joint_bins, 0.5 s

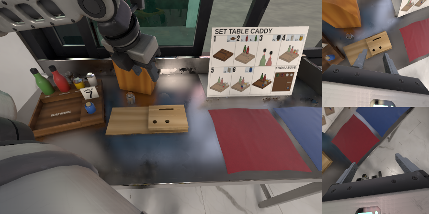R joints 131 71 -111 139 -92 82 -114, 367 -245 254, 43 0 -90, 0 -100 0, 110. L joints 113 74 -92 139 86 -88 65, 365 253 254, 43 0 -90, 1 -100 0, 47. Torso joints 471. Base. Head 32 47. Camera 108 43 474, 58 37 -73, 54 -84 0

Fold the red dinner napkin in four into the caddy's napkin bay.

128 129 128 128 128 128 127 255 127 127 128 128 127 128 129 108 128 143 129 155 128 128
